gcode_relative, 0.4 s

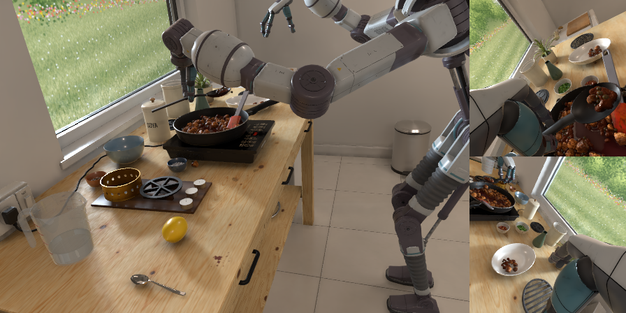R 681 -366 1214, 0 -1 -100, 82 58 -1, 119, tips 21 -14 152, 30 130 154, 6 130 155. L 863 331 1105, 5 1 -100, -50 87 -2, 13, tips 22 -38 153, 30 -71 155, 6 -72 154. Base. Camera 260 1503 1461, 33 -84 -43, -94 -32 -10

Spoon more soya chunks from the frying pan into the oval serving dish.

T2 G91 G1 X18.4 Y-18.9 Z3.4 A-0.7 B-8.4 C-13.1 S0.0
